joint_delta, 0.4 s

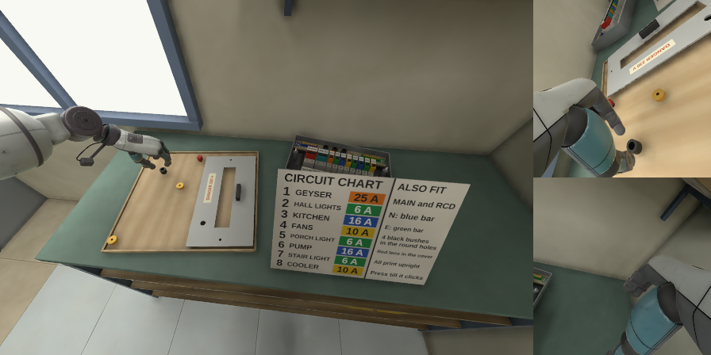R joints 81 112 -42 131 -101 74 -122, 470 -547 409, 0 0 -100, 87 -49 0, 119, tips 21 -14 152, 30 130 154, 6 130 155. L joints 101 74 -97 96 115 -41 -70, 683 428 60, 20 7 -98, -33 95 0, 16, tips 21 -32 153, 23 -83 155, 9 -54 92. Torso joints 470. Base. Head 3 52. Camera 196 4 624, 62 3 -79, 5 -100 0

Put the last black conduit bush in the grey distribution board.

R500501500500500499500500t500500500i500500500 L477491503487508513478502t500501500i499499500m499499501 B500500500
